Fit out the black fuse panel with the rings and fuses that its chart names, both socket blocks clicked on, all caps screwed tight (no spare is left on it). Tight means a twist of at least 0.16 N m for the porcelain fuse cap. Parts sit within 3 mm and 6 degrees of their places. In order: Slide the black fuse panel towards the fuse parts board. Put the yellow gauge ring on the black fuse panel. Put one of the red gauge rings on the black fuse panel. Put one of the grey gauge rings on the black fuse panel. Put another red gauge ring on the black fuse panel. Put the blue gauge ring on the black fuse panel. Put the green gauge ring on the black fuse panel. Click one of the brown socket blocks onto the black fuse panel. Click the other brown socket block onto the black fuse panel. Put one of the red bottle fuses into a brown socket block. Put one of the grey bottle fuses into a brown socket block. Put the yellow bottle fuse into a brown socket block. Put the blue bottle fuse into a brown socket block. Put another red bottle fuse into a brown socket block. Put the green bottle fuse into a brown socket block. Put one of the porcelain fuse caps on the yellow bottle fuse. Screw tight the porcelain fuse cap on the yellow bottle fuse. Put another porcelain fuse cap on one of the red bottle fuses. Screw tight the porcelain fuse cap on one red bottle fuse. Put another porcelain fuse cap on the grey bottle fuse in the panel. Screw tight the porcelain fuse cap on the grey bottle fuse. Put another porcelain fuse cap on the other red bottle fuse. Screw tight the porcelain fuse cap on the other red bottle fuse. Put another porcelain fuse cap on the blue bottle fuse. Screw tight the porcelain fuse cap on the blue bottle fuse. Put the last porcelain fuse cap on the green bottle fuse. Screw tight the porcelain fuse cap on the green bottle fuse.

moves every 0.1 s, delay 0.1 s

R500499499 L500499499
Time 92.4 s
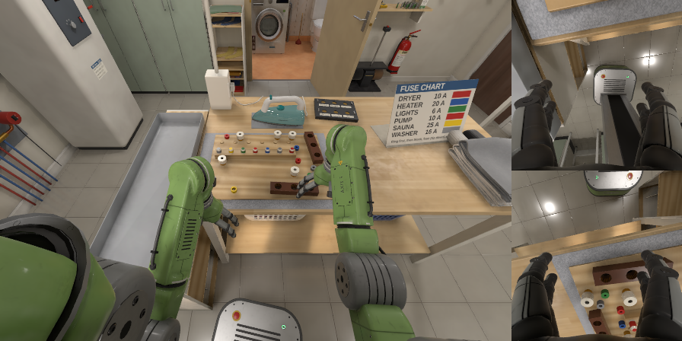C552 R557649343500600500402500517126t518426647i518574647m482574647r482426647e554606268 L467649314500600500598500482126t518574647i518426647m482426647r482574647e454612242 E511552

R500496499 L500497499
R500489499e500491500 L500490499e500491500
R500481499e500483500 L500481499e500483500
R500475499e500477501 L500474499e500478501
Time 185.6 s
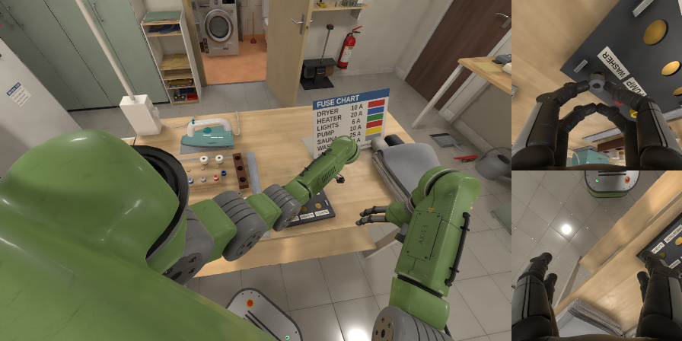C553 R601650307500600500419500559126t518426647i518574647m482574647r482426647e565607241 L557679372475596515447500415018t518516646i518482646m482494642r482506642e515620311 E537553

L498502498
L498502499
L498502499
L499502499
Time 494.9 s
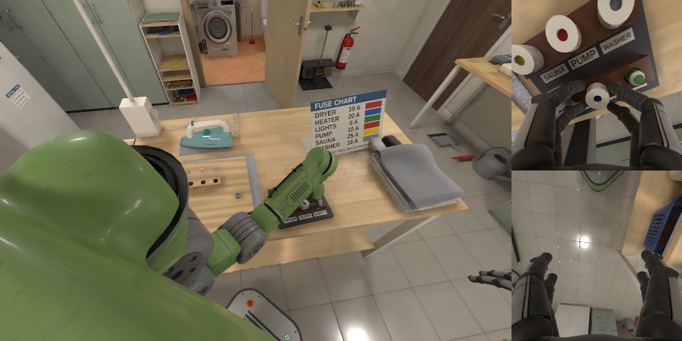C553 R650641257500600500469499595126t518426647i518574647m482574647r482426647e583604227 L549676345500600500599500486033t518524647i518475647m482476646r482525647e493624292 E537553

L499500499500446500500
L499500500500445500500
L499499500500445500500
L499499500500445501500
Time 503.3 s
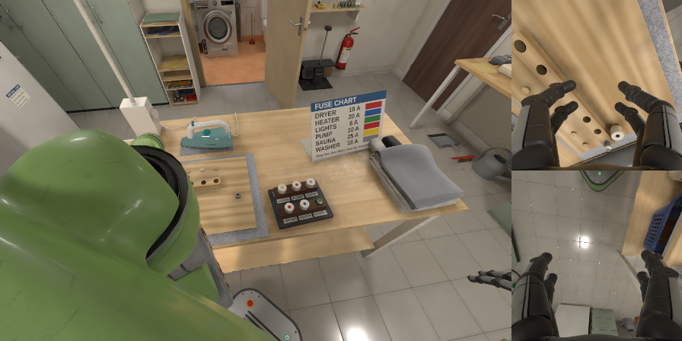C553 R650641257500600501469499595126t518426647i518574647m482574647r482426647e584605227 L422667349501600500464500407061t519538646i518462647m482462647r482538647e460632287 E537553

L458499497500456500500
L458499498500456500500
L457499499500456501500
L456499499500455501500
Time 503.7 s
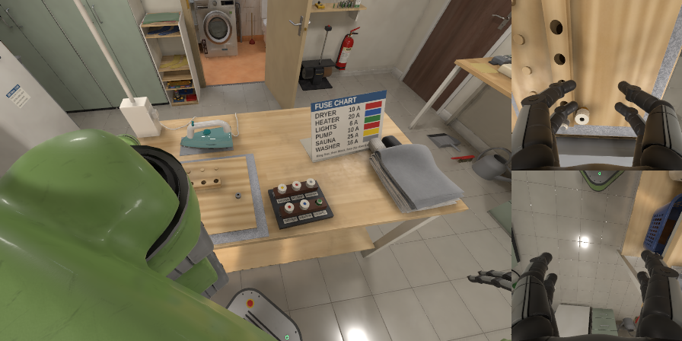C553 R650641257500600500469499595126t518426647i518574647m482574647r482426647e584605227 L405667348501600500526500403061t519538646i518462647m482462647r482538647e452632292 E537553

L455499499500455501500
L454500500500455501500
L455503500500457501500
L467512500500461501500
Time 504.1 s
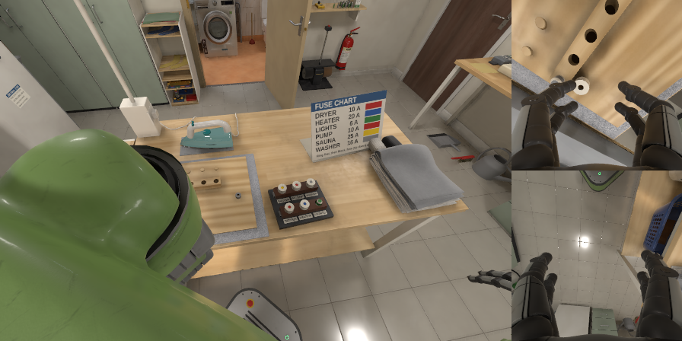C553 R650641257500600500469499595126t518426647i518574647m482574647r482426647e584604227 L386667348501600499579499438061t519538646i518462647m482462647r482538647e440632298 E537553

L482520499501469501500
L494515499501482501500
L499505499
hold
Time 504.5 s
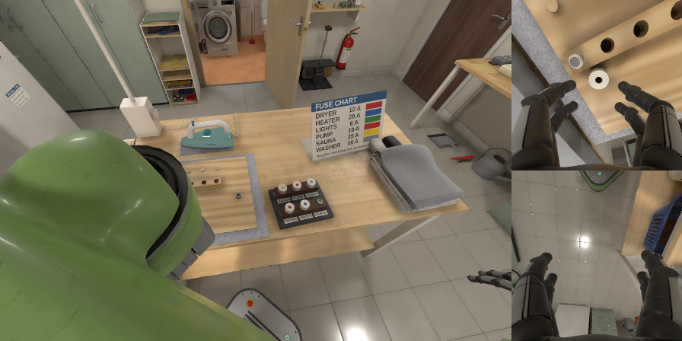C553 R650641257500600500469500595126t518426647i518574647m482574647r482426647e585605227 L379673348501600500596499471061t519538646i518462647m482462647r482538647e435632300 E537553

hold
hold
hold
hold
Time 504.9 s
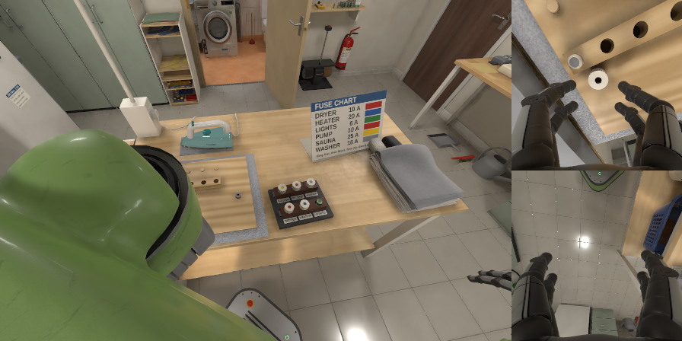C553 R650641257500600500469500595126t518426647i518574647m482574647r482426647e584605227 L379673348500600500596500471061t519538646i518462647m482462647r482538647e435633300 E537553

L500499498
hold
L501499498
hold
hold
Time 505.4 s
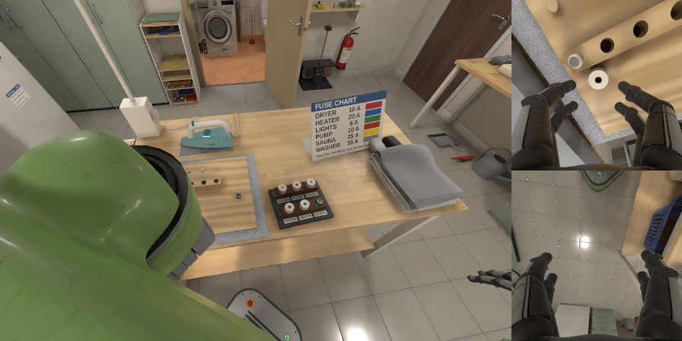C553 R650641257500600500469500595126t518426647i518574647m482574647r482426647e584605227 L380673348500600500596500471061t519538646i518462647m482462647r482538647e435633299 E537553

L500511498t500495501i500506500m500506500r500494500
L501523497t500489501i500511500m500511500r500489500
L502524497t500488500i500512500m500512500r500488500
L501515498t500488500i500512500m500512500r500488500
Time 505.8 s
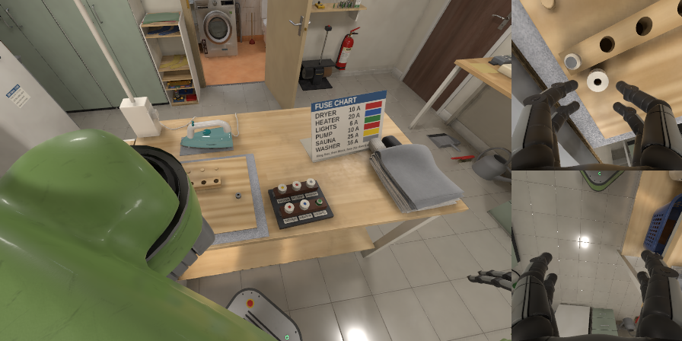C553 R650641257500600500469500595126t518426647i518574647m482574647r482426647e584605227 L380678347500600500596500471051t519533647i518467647m482467647r482533647e436634299 E537553

L500506499t500495498i500507498m500507498r500493498
Lt500498500i500502500m500502500r500498500
Lt500497499i500504499m500503499r500497499
Lt500491498i500512497m500510498r500490498
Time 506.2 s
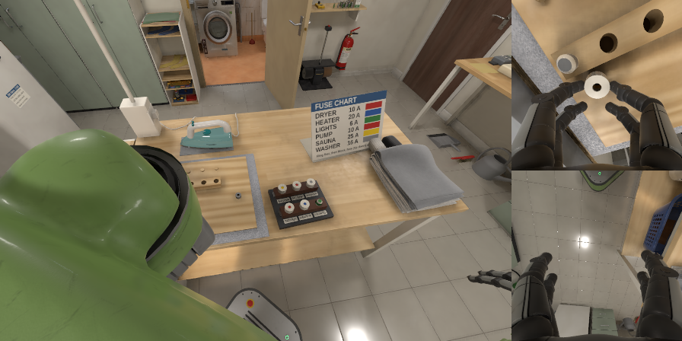C553 R650641257500600500469500595126t518426647i518574647m482574647r482426647e584605227 L380682347500600500596500471033t519524646i518475647m482478646r482522646e437635298 E537553

Lt500486495i500519493m500517494r500483494
L500498499t500485495i500522493m500517494r500483494
L500489499500501500500i500521493r500490496
L502477499500503500500t500487496i500518494m500502500r500498500
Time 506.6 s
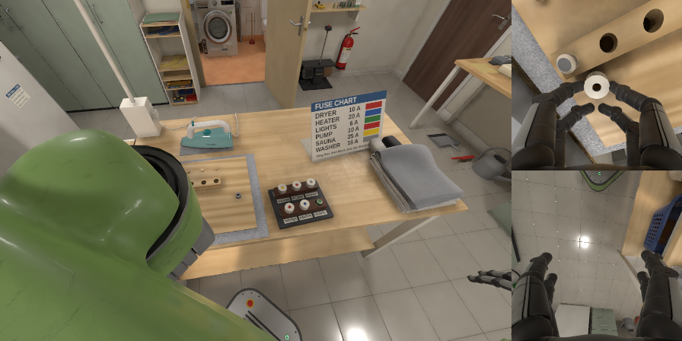C553 R650641257500600500469500595126t518426647i518574647m482574647r482426647e584605227 L380682347500600500596500471030t519522646i518477646m482492641r482508641e437635298 E537553

L508465499500507500500t500490498i500515496m500497502r500503502
L515459499500512500500t500493499i500510498m500494503r500506503
L527466500500515500500t500494499i500508498m500492503r500508503
L538479500500515500500t500495498i500507498m500492502r500508502
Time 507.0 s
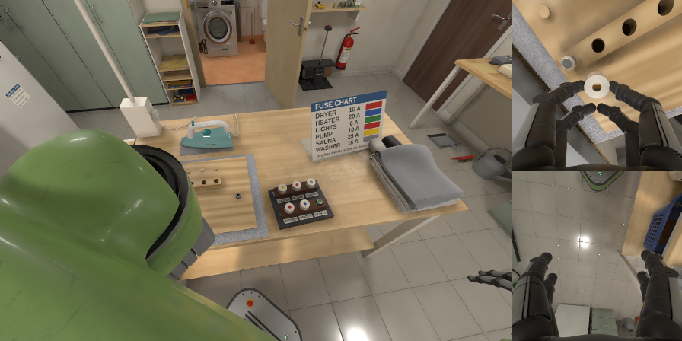C553 R650641257500600500469500595126t518426647i518574647m482574647r482426647e584605227 L383670347499600500592501462030t519523647i518477647m482491643r482509643e437633299 E537553

L548490499500516499500t500496499i500506499m500494502r500506502
L553495500500517499500i500505499m500495501r500505501
L556498501499519499500m500498501r500502501
L557500502499520499500m500499500r500501500
